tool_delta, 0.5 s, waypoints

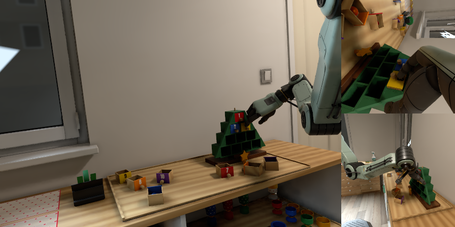R 386 203 1135, -27 67 69, -93 0 -36, 41, tips 19 15 149, 20 98 150, 8 52 90, -13 48 80. Base. Camera 391, -1 10 99, 100 10 0

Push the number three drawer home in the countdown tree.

R495500506500500500500t500500500i499500500m500500500r500500500
